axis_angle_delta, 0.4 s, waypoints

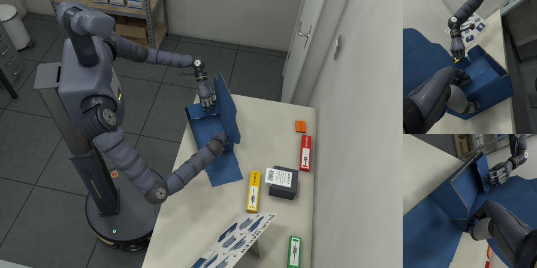R 555 -102 52, 51 7 -86, -13 99 0, 0, tips 15 40 123, 17 51 125, 6 45 63, -10 43 56, -22 42 51. L 496 143 71, 3 -28 -96, -12 95 -28, 53, tips 15 -13 125, 21 -81 125, 4 -82 125, -12 -77 122, -28 -80 109. Base. Camera 303 -999 1437, 9 58 -81, 99 -15 1

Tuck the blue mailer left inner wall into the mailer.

right position: 0.2 -0.3 -0.3; rotation: -0.40 0.91 0.15 1.1; thumb: 0.0 -0.5 -0.1; index: -0.1 0.5 0.0; middle: 0.0 0.0 0.0; ring: 0.0 0.0 0.0; little: 0.0 0.0 0.0
left position: 0.3 0.1 0.9; rotation: -0.99 -0.12 -0.01 7.7; gripper: 4.9; thumb: 0.1 -0.2 0.0; index: 0.0 0.2 0.0; middle: 0.0 0.2 0.1; ring: 0.0 0.0 -0.1; little: 0.0 0.2 0.0
base: 0.0 0.0 0.0
